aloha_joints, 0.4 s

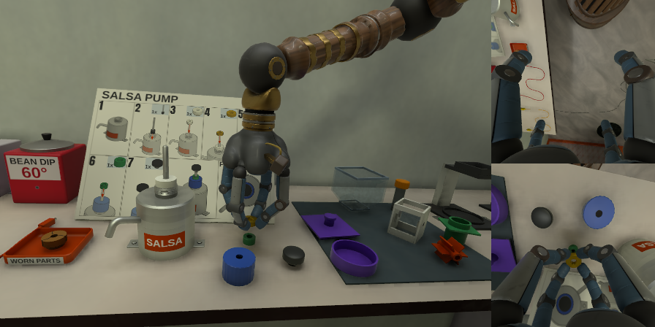R joints 28 78 -119 115 65 -71 63, 490 -27 819, 0 0 -100, 85 53 0, 26, tips 0 -21 179, 23 0 178, 1 25 179, -23 1 179. L joints -69 -64 101 145 82 -113 53, 338 480 1086, 8 -3 -100, -91 -40 -6, 195, tips 0 110 179, 110 0 179, 0 -110 179, -110 0 179. Torso joints 395. Base. Camera 103 217 1062, 83 -48 -28, -48 -87 7
[-1.201, -1.109, 1.770, 2.531, 1.433, -1.970, 0.919, 1.00, 0.000, 0.110, 0.179, 0.110, 0.000, 0.179, 0.000, -0.110, 0.179, -0.110, 0.000, 0.179, 0.493, 1.353, -2.072, 2.009, 1.135, -1.233, 1.092, 0.13, 0.000, -0.021, 0.179, 0.023, 0.000, 0.178, 0.001, 0.025, 0.179, -0.023, 0.001, 0.179, 0.395, 0.000, 0.000, 0.000]

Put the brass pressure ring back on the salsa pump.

[-1.203, -1.110, 1.773, 2.531, 1.437, -1.970, 0.921, 1.00, 0.000, 0.110, 0.179, 0.110, 0.000, 0.179, 0.000, -0.110, 0.179, -0.110, 0.000, 0.179, 0.469, 1.465, -2.018, 2.069, 1.244, -1.238, 0.830, 0.06, 0.000, -0.009, 0.173, 0.006, 0.000, 0.170, 0.000, 0.006, 0.169, -0.005, 0.000, 0.169, 0.394, 0.000, 0.000, 0.000]
